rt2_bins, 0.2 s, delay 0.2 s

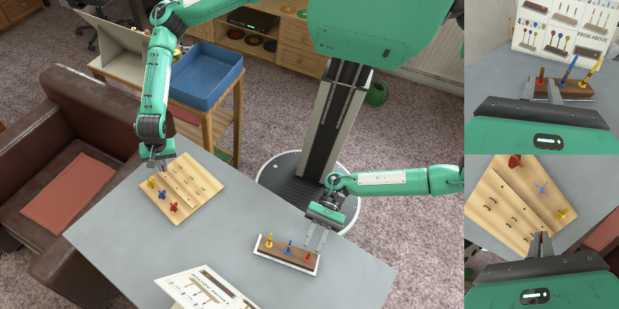R 494 -493 79, 2 1 -100, 56 -83 0, 5. L 559 56 63, 96 -9 -26, -10 -100 -1, 26. Base. Camera 992 -23 1012, -55 -23 -80, -39 92 0

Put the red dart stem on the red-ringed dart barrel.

0 135 171 136 129 127 181 254 128 128 128 128 128 128 196 128 128 128
